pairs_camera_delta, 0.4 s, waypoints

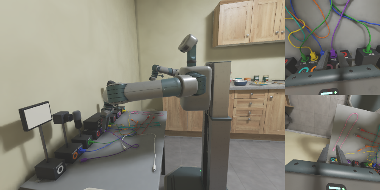R 88 -36 1511, -21 95 24, -17 21 -96, 31. L -288 258 1053, -21 94 25, -21 21 -96, 36. Base. Camera 1301, -6 -98 -20

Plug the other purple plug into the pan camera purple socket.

R: position x=+0 y=+0 z=+0 | L: position x=+15 y=-75 z=-77 rotation rx=-0.3 ry=-7.0 rz=-1.3 | base forward=+0 left=+0 turn_left=+0.0
